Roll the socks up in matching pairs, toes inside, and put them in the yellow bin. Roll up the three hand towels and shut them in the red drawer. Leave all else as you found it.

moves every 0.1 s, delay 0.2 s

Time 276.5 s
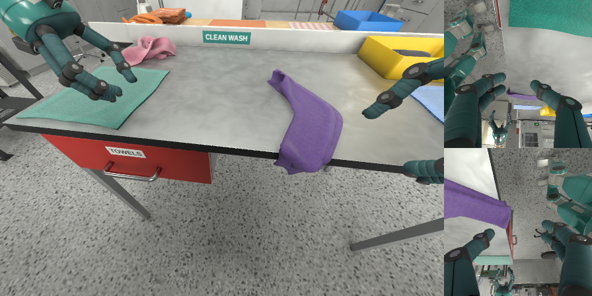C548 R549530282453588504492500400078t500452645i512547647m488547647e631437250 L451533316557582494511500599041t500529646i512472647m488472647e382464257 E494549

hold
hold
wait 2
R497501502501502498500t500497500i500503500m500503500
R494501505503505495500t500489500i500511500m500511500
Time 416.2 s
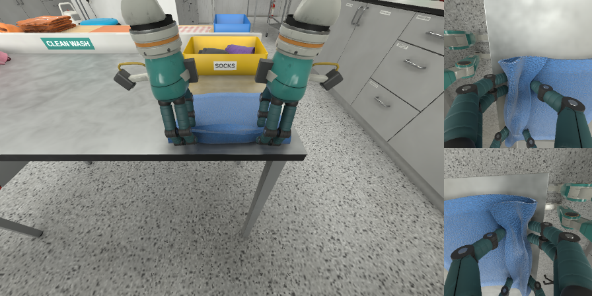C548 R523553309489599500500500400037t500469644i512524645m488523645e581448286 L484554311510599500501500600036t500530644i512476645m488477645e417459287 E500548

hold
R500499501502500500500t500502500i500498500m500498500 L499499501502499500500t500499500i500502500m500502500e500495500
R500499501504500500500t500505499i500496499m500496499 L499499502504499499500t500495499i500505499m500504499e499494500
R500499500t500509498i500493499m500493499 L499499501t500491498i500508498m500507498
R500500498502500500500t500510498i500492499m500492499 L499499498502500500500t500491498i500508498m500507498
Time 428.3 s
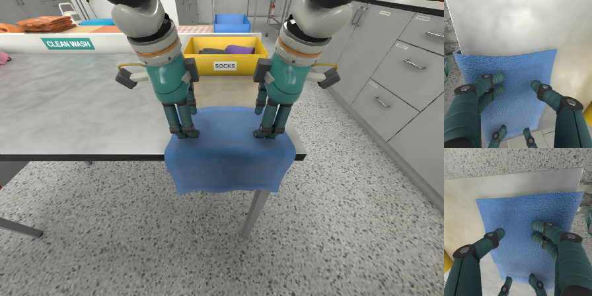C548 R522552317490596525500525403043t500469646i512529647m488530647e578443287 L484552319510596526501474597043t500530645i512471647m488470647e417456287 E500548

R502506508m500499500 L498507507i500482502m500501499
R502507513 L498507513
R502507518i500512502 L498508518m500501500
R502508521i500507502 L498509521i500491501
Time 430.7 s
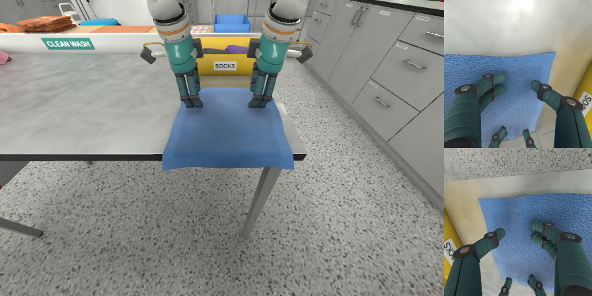C548 R523552345490596526500526403042t500469646i512528646m488529647e574453289 L483553346510596526501474597041t500530645i512473646m488471646e426463290 E500548

hold
Ri500507502
R501505500t500496500i500511502m500505500 L500505500t500504500i500487502m500495500
R501500499t500488500i500522501m500515499 L500500499t500513500i500476501m500484500
R502494497501500501500t500486500i500527500m500520499 L500494498501500499500t500514500i500471500m500480500
R501490494502500501500i500527499m500517499 L499490494502500499500t500511500i500472498m500482499e493487499
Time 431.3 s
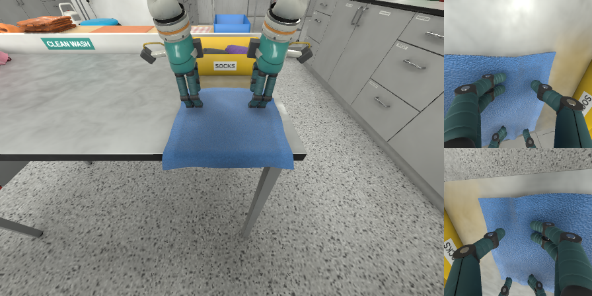C548 R523552345490596526500526403043t500469646i512528646m488529647e574453289 L483553346510596526501474597042t500531645i512473646m488471646e426463290 E500548

R500489490503500500500i500519498m500506500 L500489489503500500500i500481498m500495500
R500491484503500500500i500502499m500499501 L500490484503500500500i500496499m500502500
R500494479503500500500i500491500m500496501e503482495 L500495479502500500500i500509501
R500497475503500500500i500487501e502483496 L500498474502499500500i500513501
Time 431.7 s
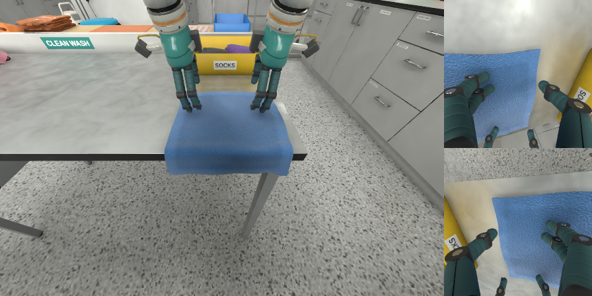C548 R523548342490595528500528404079t500456646i512556646m488548646e576448288 L483548344510595528501471596079t500544645i512443646m488452646e423457289 E500548

R500498472502500500500e503486496 L500498471502500500500i500511501
R500501470501500500500 L499500470501500500500
R500499471503500500500 L500499470502500500500i500503500
R500501472503500500500 L500502471503500500500i500502500
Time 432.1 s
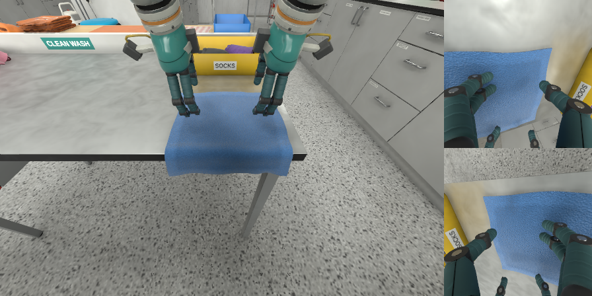C548 R523546331489594532500532405073t500455646i512546647m488544647e578441286 L483546333510594532500468595074t500545645i512453647m488455647e419453287 E500548

R500502473504500500500 L500502472504500500500
R500502474505500500500 L499502473505500500500
R500502473506500500500 L500503473505500500500
R499503473506500500500 L500503474505500500500
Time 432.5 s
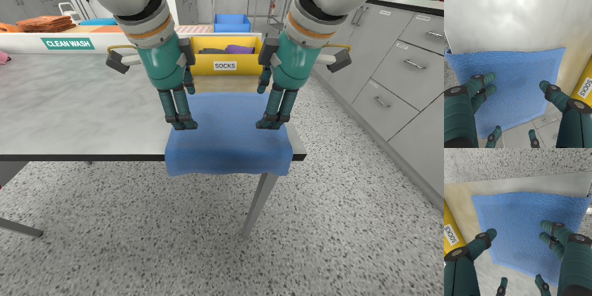C548 R523545319489592537500537407072t500455646i512545647m488544647e581439285 L483545320511592537500463593072t500545645i512456647m488455647e415452286 E500548

R499503474506500500500 L500503474506500501500
R500503474507500500500 L500504474507500501500
R500505474508500500500 L500505474508500500500
R500509473511500500500 L500509473511500500500
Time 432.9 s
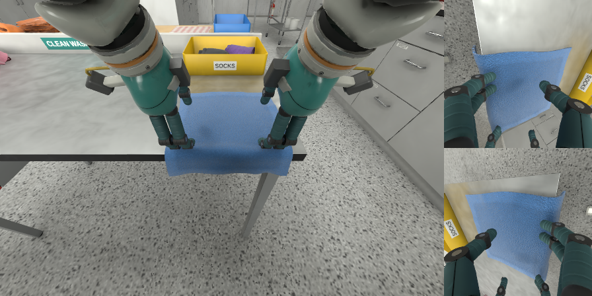C548 R523546307489589545500545411072t500455646i512544647m488544647e583443285 L483546309511589545500455589072t500545645i512456647m488455647e413455286 E500548

R500513473514500500500 L500512474514500500500
R500517479515500500500 L500517479514500500500
R499519486514500500500 L500520486514500500500
R499523491513501500500 L500523492513500500500
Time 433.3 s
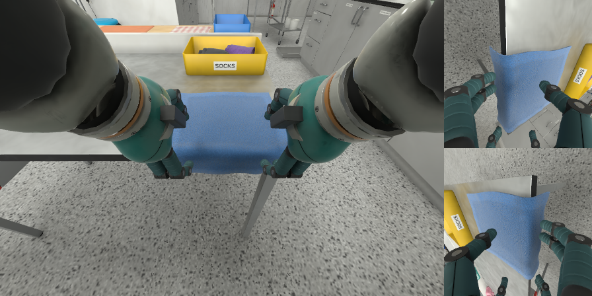C548 R523549296489580559500559419072t500455646i512544647m488544647e581455287 L483549298511580559500441580072t500545645i512456647m488456647e416465287 E500548

R500524497511501500500 L500524498511500500500e515531497
R500518509508500500500 L500518509508500500500
R500511519505499500500 L500511519505500500500
R501504519 L500504519
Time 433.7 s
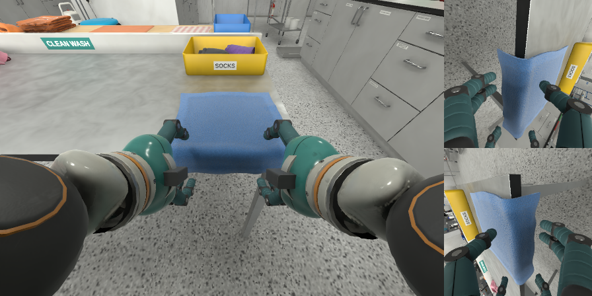C548 R523557292490569572499572431072t500455646i512544647m488544647e574473288 L483557294511569572500428569072t500545645i512456647m488456647e423480286 E500548

R501500515 L500500514
R500499508 L500499508500500500500
hold
hold
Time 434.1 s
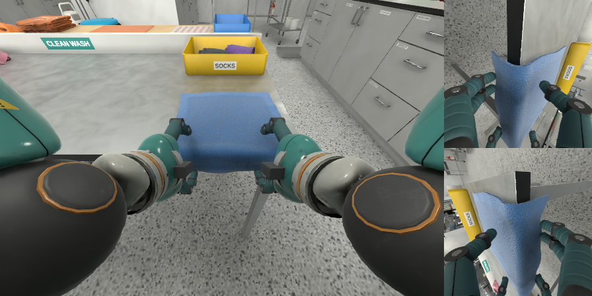C548 R523560300489564576500577436072t500455646i512544647m488544647e575473288 L483560302511564576500423564072t500545645i512456647m488456647e423480286 E500548

hold
R499497498500501500500i500496500m500496500 L500496498t500496500i500504500m500504500
R499493497 L501493496t500495500i500505500m500505500
R499494497t500501500i500496500m500495500e495496502 L501494497t500495500i500505500m500505500
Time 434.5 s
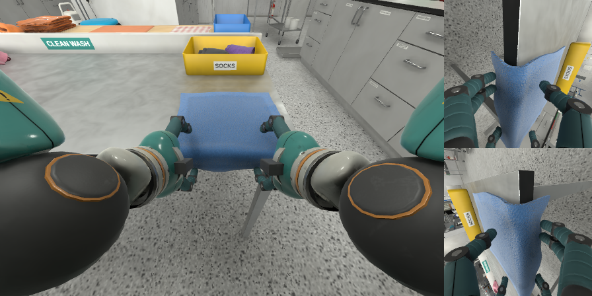C548 R523560300489564576500577436072t500455646i512544647m488544647e575473288 L483560302511564576500423564072t500545645i512456647m488456647e423480286 E500548

R500496497t500504500i500495500m500495500e496497501 L500496498t500495500i500505500m500505500
R500498497t500505500i500495500m500495500 L499498498t500495500i500505500m500505500
R500497498t500505500i500495500m500495500 L500497498t500495500i500505500m500505500
R500499498t500505500i500495500m500495500 L500498497t500495500i500505500m500505500
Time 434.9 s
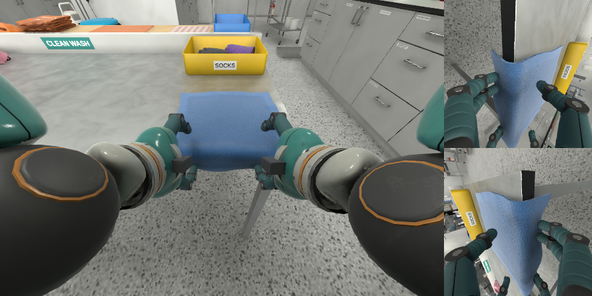C548 R523557299490564576499577436065t500457646i512539647m488538647e574472289 L483557301511564576500423564061t500539645i512461647m488461647e423479287 E500548

R500498498t500505500i500495500m500495500 L500498497t500495500i500505500m500505500
R500498497t500505500i500494500m500495500 L500498498t500495500i500505500m500505500
R500498498t500505500i500494500m500494500 L500498498t500495500i500505500m500505500
R500498498t500505500i500494500m500494500 L500497497t500495500i500505500m500505500
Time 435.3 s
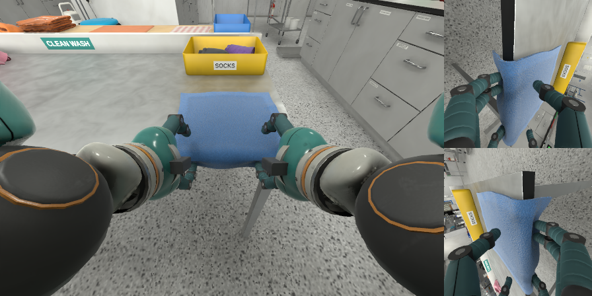C548 R523556298490564576499577436054t500463646i512534647m488533647e574471288 L483557300511564576500423564050t500533646i512466647m488467647e422479287 E500548

R500497498t500505500i500494500m500494500 L500497497t500495500i500506500m500505500
R500497497t500505500i500494500m500494500 L500498498t500495500i500506500m500505500
R500498497t500505500i500494500m500494500 L500498498t500495500i500506500m500505500
R500498497t500505500i500494500m500494500 L500498497t500495500i500506500m500505500
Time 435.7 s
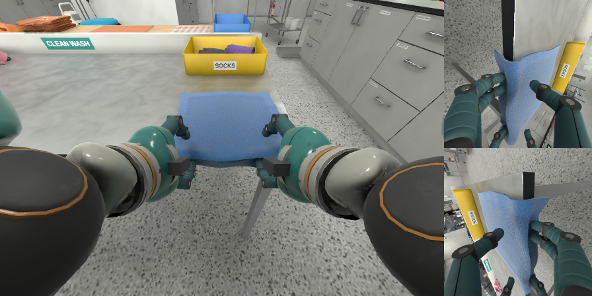C548 R523555297490564576499577436042t500468646i512528647m488527647e574471289 L483555299511564576500423564038t500527646i512472647m488472647e423478287 E500548

R499498497t500506500i500494500m500494500 L500498497t500495500i500506500m500505500
R499497497t500505500i500494500m500494500 L500498497t500495500i500506500m500505500
R500498497t500505500i500494500m500494500 L500498497t500495500i500506500m500505500
R500500498t500505500i500494500m500494500 L500499497t500495500i500506500m500505500
